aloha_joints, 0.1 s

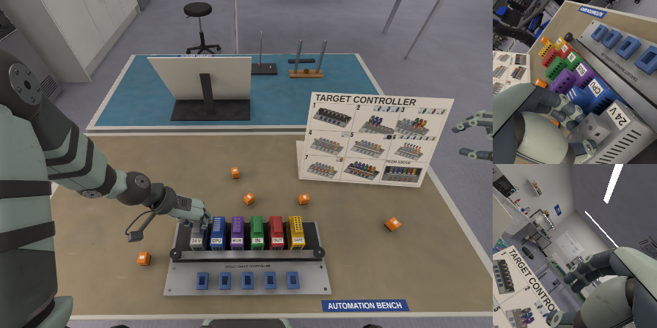R joints 170 30 -67 117 -78 -8 -59, 422 -422 1182, 61 22 -76, 71 26 65, 32, tips 13 17 105, 20 61 105, 5 62 105, -8 34 55. L joints 132 7 -11 127 -43 -10 -94, 357 130 924, -1 -3 -100, -5 100 -3, 15, tips 12 -25 104, 20 -52 105, 5 -53 104, -8 -36 47. Torso joints 767. Base. Head 0 53. Camera 128 -2 1493, 61 0 -80, 0 -100 0
[2.296, 0.120, -0.192, 2.212, -0.743, -0.170, -1.644, 0.19, 0.012, -0.025, 0.104, 0.020, -0.052, 0.105, 0.005, -0.053, 0.104, -0.008, -0.036, 0.047, 2.968, 0.519, -1.163, 2.037, -1.356, -0.132, -1.026, 0.40, 0.013, 0.017, 0.105, 0.020, 0.061, 0.105, 0.005, 0.062, 0.105, -0.008, 0.034, 0.055, 0.767, 0.000, 0.000, 0.000, -0.002, 0.918]

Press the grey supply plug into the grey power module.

[2.239, 0.134, -0.189, 2.192, -0.746, -0.147, -1.670, 0.00, 0.019, -0.068, 0.075, 0.016, -0.028, 0.092, 0.004, -0.032, 0.092, -0.008, -0.035, 0.048, 2.965, 0.519, -1.159, 2.034, -1.353, -0.130, -1.023, 0.40, 0.013, 0.017, 0.105, 0.020, 0.062, 0.106, 0.004, 0.062, 0.105, -0.008, 0.034, 0.056, 0.767, 0.000, 0.000, 0.000, -0.002, 0.917]
